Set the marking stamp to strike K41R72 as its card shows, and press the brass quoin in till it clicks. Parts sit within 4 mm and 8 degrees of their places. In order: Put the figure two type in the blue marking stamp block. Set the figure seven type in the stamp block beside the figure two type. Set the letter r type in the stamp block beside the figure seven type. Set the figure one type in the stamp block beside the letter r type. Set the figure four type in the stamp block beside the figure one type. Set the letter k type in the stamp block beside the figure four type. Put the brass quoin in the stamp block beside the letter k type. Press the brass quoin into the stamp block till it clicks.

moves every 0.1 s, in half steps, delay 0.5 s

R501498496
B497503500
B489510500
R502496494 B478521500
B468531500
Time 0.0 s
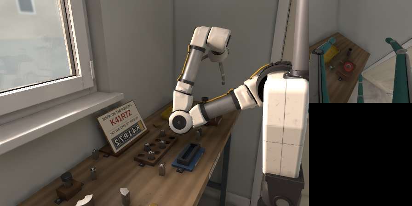C519 R581544519521551583595509470175t500404700i583548700m417548700e528586445

B461538500
B456541500
B455542500
B457539500
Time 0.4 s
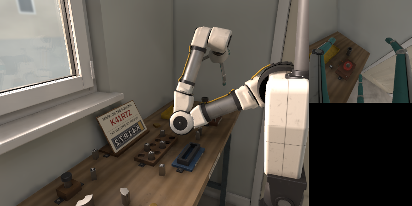C519 R582545517522552583595509470175t500404700i583548700m417548700e529586442

B463534500
B471526500
B481517500
hold
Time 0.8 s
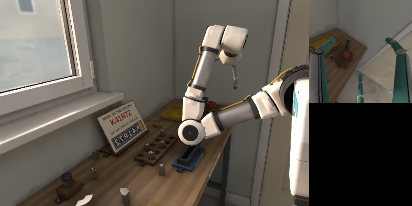C519 R588544492521551583595509470175t500404700i583548700m417548700e535586421

hold
hold
hold
hold
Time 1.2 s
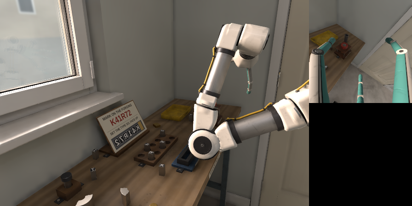C519 R594543473521551583595509470175t500404700i583548700m417548700e541586401

hold
hold
hold
hold
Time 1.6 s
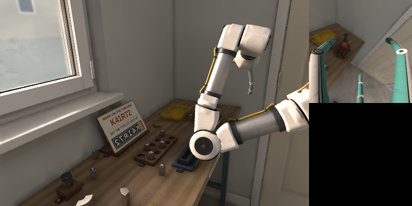C519 R595544474522552583595509470175t500404700i583548700m417548700e543586400

hold
hold
R498494499
R495490504504498501500
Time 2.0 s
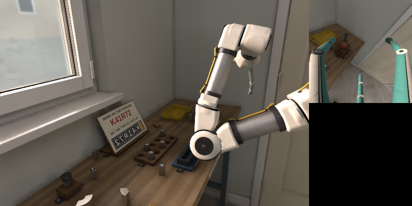C519 R595544473521551583595509470175t500404700i583548700m417548700e542586399

R487480513507494500500e504502512
R478470522513490502500e507502519
R467456531516484501500e507500529
R455444538522480503500e509498537
R445430543525476502500e512498544
R433418546529472503500e513498549
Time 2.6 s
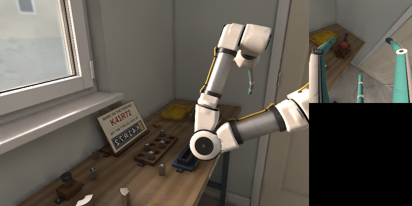C519 R594543474521551584595509470175t500404700i583548700m417548700e542586399

R420406547533468501500e515494556
R407396546534464499500e519494561
R394390542537458496500e522492568
R383384535538454494500e527490571
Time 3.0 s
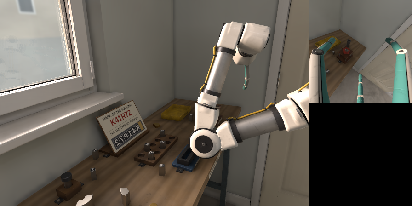C519 R590537479515545588597512478175t500404700i583548700m417548700e543586403

R371382524539450492500e531490576
R359384513537448488500e535486581
R348392504534444485500e540484584
R341404492532442481500e546482586
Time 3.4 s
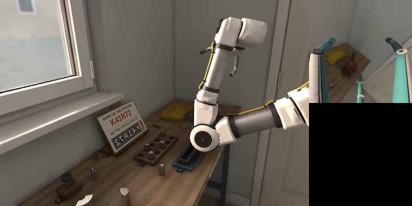C519 R577523487500529596599515495175t500404700i583548700m417548700e545584411

R335422481529440478500e550480587
R331442471523440472500e556478588
R328460462520438467500e557470587
R326470451517438463500e557456587
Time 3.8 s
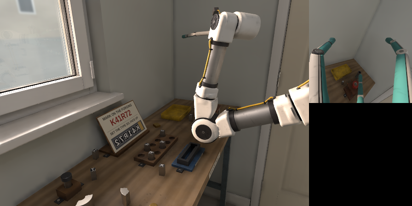C519 R555504493477511597597509522175t500404700i583548700m417548700e549582423

R328484440512438460500e557442587
R335498437507442457500e557430584
R352520441502446453500e559424578
R374542451496450452500e560422572
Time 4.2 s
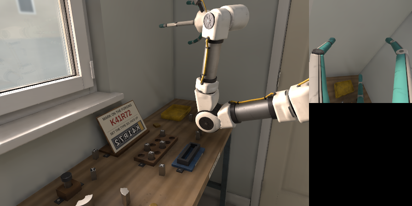C519 R528489491449501586586492551175t500404700i583548700m417548700e556578437

R398564465489456452500e566424566
R422578479482462452500e571426562
R446588490475468452500e575428557
R471594500469472453500e575430553
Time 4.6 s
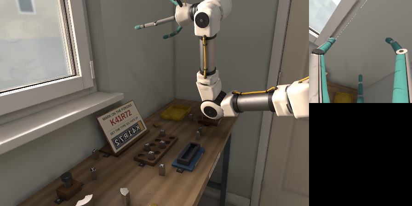C519 R498487482425508566562471573175t500404700i583548700m417548700e564568450

R492594509464478457500e579436548
R512592515460484459500e578440542
R527584518458490462500e579444536
R538576518457492467500e575450531
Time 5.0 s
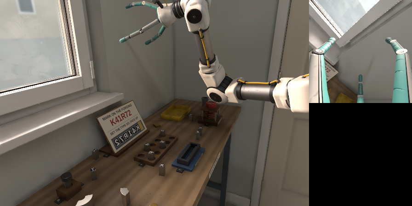C519 R478499474417535544530462587175t500404700i583548700m417548700e576553463

R547566517457496471500e571454526
R551556517456498475500e569462522
R552546513457500478500e561468517
R551536510459502482500e560472514
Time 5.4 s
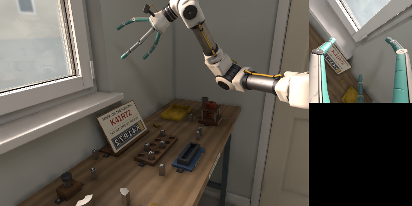C519 R476514474424558528514472595175t500404700i583548700m417548700e584545468

R548528508464502485500e553478511
R544522506467502488500e547480510
R540516505472502491500e540486508
R532510502477502492500e528490505
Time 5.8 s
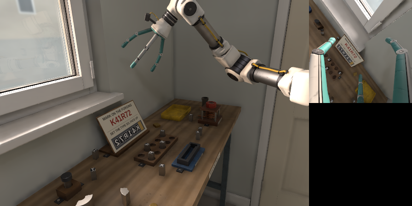C519 R483527477435575511508493599175t500404700i583548700m417548700e596537473

R526504501482502495500e524492504
R518502498488502497500e515492503
hold
hold
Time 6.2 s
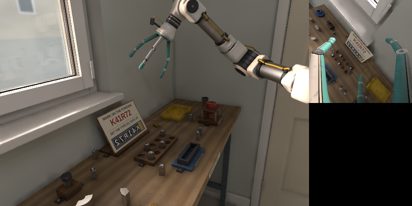C519 R491533478442581495509513599175t500404700i583548700m417548700e604532475

hold
hold
hold
hold
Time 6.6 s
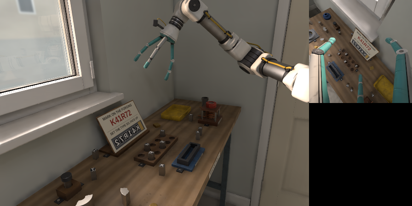C519 R496535478444582486511524596175t500404700i583548700m417548700e609531476

R502496494
R503494492
hold
hold
R501496496
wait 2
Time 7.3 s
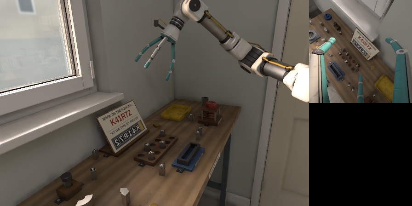C519 R496535478445582485511525596175t500404700i583548700m417548700e609530476

R506504494506494499500t500504500i497498500m503498500
R512512493511486498500t500509500i492495500m508495500
R524528492524470497500t500512500i490494500m510494500
R536544490535454495500t500511500i490495500m510495500
R548560489546438492500t500511500i490495500m510495500
R557570487554426491500t500511500i490495500m510495500
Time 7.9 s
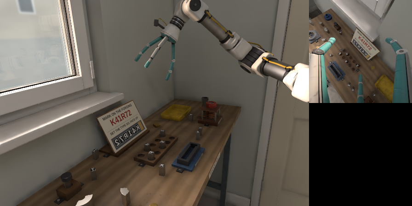C519 R497535478444582485511525596175t500404700i583548700m417548700e610530476

R561576485556418489500t500511500i491494500m509494500
R562578484555414486500t500511500i491494500m509494500
R563580485553412485500t500511500i491494500m509494500
R562580486553410482500t500511500i490495500m510495500e541518503
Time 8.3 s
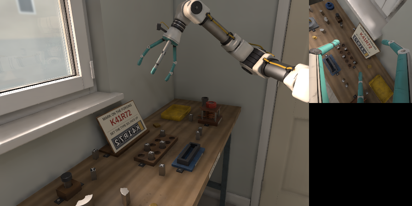C519 R500540477448585487495512599150t500418700i571541700m429541700e611532476

R563580485549408480500t500511500i490495500m510495500
R563580485546406478500t500511500i490494500m510494500
R561580485542406477500t500512500i490494500m510494500
R561582485538406475500t500512500i490494500m510494500
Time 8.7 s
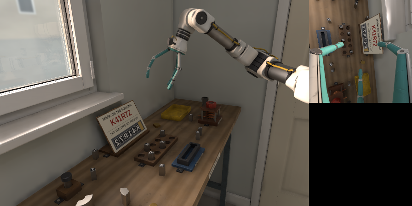C519 R511553476458590493453485587122t500433700i559534700m441534700e618536477

R562582486537406474500t500512500i490494500m510494500
R563582485533404472500t500512500i490494500m510494500
R563582485532404471500t500512500i489494500m511494500
R563582485528402468500t500513500i489494500m511494500e533514498
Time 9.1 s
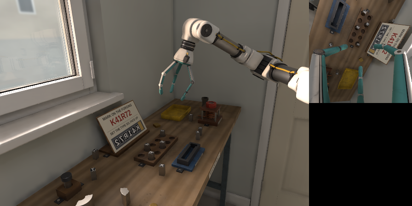C519 R521566474469595500416473547093t500448700i546527700m454527700e624539478

R561582485524402468500t500506500i489494500m511494500
R561580485522404467500t500506500i495497500m505497500
R558578486517410468500t500503499i498499499m502499499
R552574487514420468500t500509498i492496498m508495498
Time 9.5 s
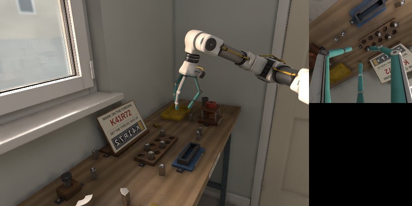C519 R532580473481598507402481494063t500464700i534519700m466519700e629542478

R541560489510438475500t500501500i498499500m502499500
R527546492507456483500
R515526496504476491500t500496501m497502501
R508512496
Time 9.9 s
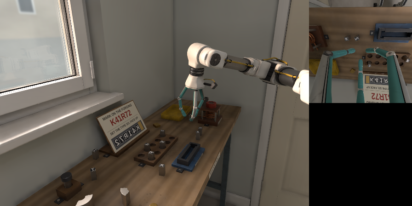C519 R543595472494599515422504438039t500475700i523513700m477513700e635545477

Ri501500500
hold
hold
R501502498
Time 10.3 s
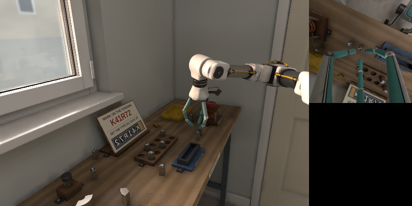C519 R549603471500598518442515420034t500477699i520512699m480512699e636547477

R500508500
R501520503
R502530504
R501538506501502498500
R501538506t500503500i497499500m502498500
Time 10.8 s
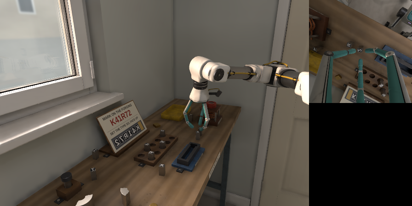C519 R549604471501598519445516418036t500475700i521512700m479512700e637548477

R499532504t500505500i496498500m504497500
R501524503502502501500t500505500i496497500m504497500
Rt500505500i496497500m504498500
R501504498t500505500i496497500m504498500
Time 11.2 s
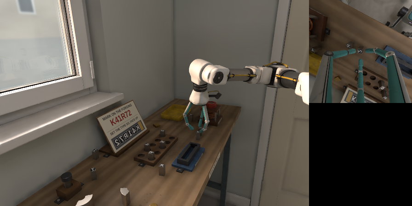C519 R549608472501598518445516418036t500475700i521512700m479512700e637549477

Rt500505500i495498500m504498500
Rt500499500i500500499m504498500
Ri501500500m504498500
Rt500499499m504498500
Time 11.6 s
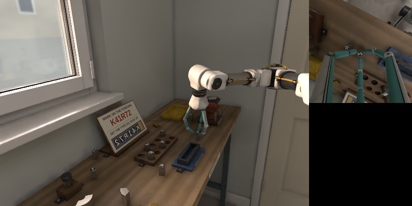C519 R549613473502598519444517419026t500480700i517510700m483509699e637550477

Rm504498500
Rm505497500
Rt500504499i495497498m504498498
Rt500507498i491495497m507496497
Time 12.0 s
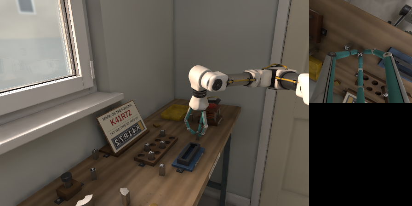C519 R549614473501598519444517419021t500482700i515509699m488507699e638551477

Rt500505499i493496498m504498498
Rt500505499i493495498m505497498
Rt500506498i493494497m507496497
Rt500507498i492494497m507495497
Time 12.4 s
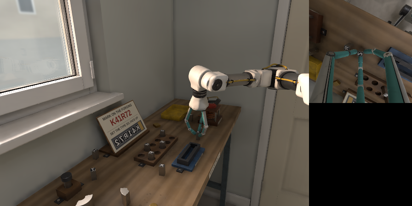C519 R549614473501598519444517419018t500481699i516509700m492505700e638551477

R499490497
R499478497
R499454497
R501426496
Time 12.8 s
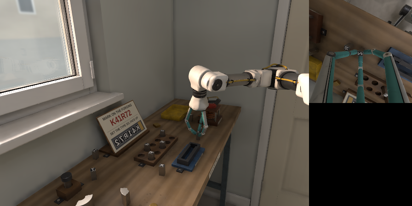C519 R549614473501598519444517419015t500483699i514509699m493504699e638551477

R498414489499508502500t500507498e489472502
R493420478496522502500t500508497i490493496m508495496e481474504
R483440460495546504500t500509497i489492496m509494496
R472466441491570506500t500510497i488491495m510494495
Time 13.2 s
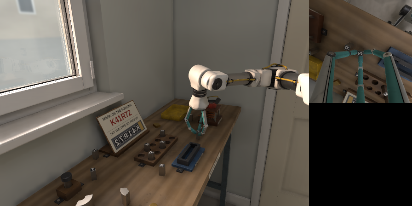C519 R549613473502598519444517419014t500483699i514509699m493504699e638551477

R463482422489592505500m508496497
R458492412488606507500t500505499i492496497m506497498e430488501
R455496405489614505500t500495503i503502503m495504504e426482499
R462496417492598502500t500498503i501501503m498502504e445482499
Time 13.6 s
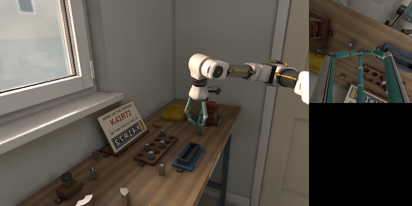C519 R549601471502598518438515423014t500483698i514509699m494504698e636547477

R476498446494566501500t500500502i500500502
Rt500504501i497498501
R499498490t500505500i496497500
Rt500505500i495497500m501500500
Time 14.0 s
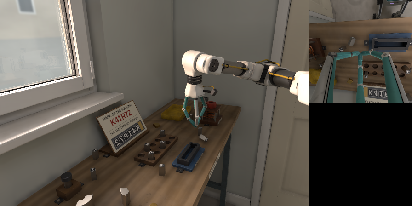C519 R543598459506599511409510460000t500490697i507504697m499499696e626546478

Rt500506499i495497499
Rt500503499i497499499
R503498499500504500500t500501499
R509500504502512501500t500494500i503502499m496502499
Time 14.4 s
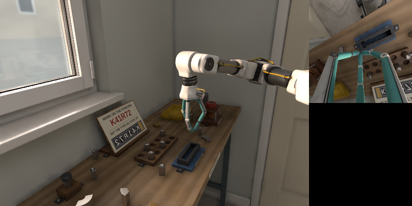C519 R539598451508600506400508495002t500490700i508504700m497501700e618544477

R523504513501528503500t500487500i511506499m488507499
R543510526501550506500t500485500i514508499m484509499
R561516538501572510500
R579522551499594512500
R587526556499604512500
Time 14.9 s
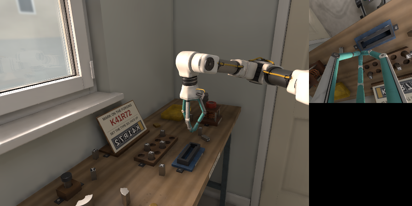C519 R540598451508600505400508496000t500492700i506503700m496503700e618544477

R586528555498604511500
R574530547497592508500
R556530535498570506500
R537528520498546503500
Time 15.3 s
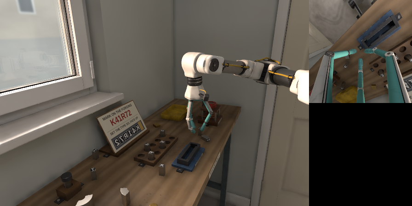C519 R546600455506600504403505524033t500477700i520511699m480511699e626544478

R520518509499524502500
hold
hold
hold
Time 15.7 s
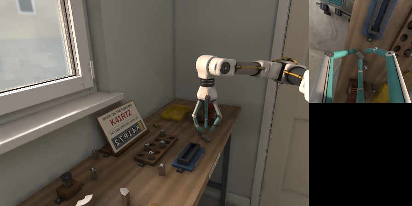C519 R559605464501600501429500571034t500476700i520512699m479512699e646544476

hold
hold
hold
R500498500
